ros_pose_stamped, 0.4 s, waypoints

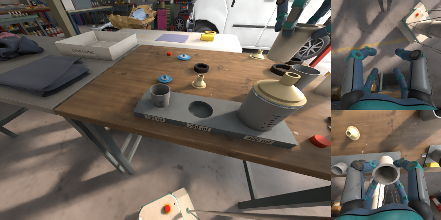R 302 -361 207, 0 0 -100, -100 -9 0, 47, tips 0 -30 122, 30 0 122, 0 31 123, -30 0 122. L 349 380 218, 0 0 -100, 0 -100 0, 58, tips 0 35 123, 35 0 123, 0 -36 123, -36 0 123. Base. Head -21 46. Camera 151 -29 250, 65 -25 -72, -36 -93 0
right_pose: {position: {x: 0.3023, y: -0.3614, z: 0.2072}, orientation: {x: -0.738, y: 0.675, z: -0.001, w: 0.002}}
right_gripper: {position: 0.0469}
right_thumb: {thumb_x: 0.0000, thumb_y: -0.0297, thumb_z: 0.1225}
right_index: {index_x: 0.0300, index_y: 0.0000, index_z: 0.1225}
right_middle: {middle_x: 0.0000, middle_y: 0.0307, middle_z: 0.1226}
right_ring: {ring_x: -0.0302, ring_y: 0.0000, ring_z: 0.1222}
left_pose: {position: {x: 0.3495, y: 0.3802, z: 0.2179}, orientation: {x: 1.000, y: 0.000, z: 0.000, w: 0.001}}
left_gripper: {position: 0.0578}
left_thumb: {thumb_x: 0.0000, thumb_y: 0.0355, thumb_z: 0.1234}
left_index: {index_x: 0.0353, index_y: 0.0000, index_z: 0.1232}
left_middle: {middle_x: 0.0000, middle_y: -0.0357, middle_z: 0.1231}
left_ring: {ring_x: -0.0356, ring_y: 0.0000, ring_z: 0.1232}
base: {forward: 0.0000, left: 0.0000, turn_left: 0.000}
head: {pan: -0.367, tilt: 0.804}

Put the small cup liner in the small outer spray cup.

right_pose: {position: {x: 0.3465, y: -0.2566, z: 0.2034}, orientation: {x: -0.737, y: 0.675, z: 0.001, w: 0.002}}
right_gripper: {position: 0.0323}
right_thumb: {thumb_x: 0.0000, thumb_y: -0.0268, thumb_z: 0.1213}
right_index: {index_x: 0.0257, index_y: 0.0000, index_z: 0.1213}
right_middle: {middle_x: 0.0000, middle_y: 0.0252, middle_z: 0.1213}
right_ring: {ring_x: -0.0256, ring_y: 0.0000, ring_z: 0.1211}
left_pose: {position: {x: 0.3496, y: 0.3805, z: 0.2176}, orientation: {x: 1.000, y: 0.000, z: -0.001, w: 0.001}}
left_gripper: {position: 0.0580}
left_thumb: {thumb_x: 0.0000, thumb_y: 0.0355, thumb_z: 0.1236}
left_index: {index_x: 0.0351, index_y: 0.0000, index_z: 0.1234}
left_middle: {middle_x: 0.0000, middle_y: -0.0354, middle_z: 0.1235}
left_ring: {ring_x: -0.0359, ring_y: 0.0000, ring_z: 0.1236}
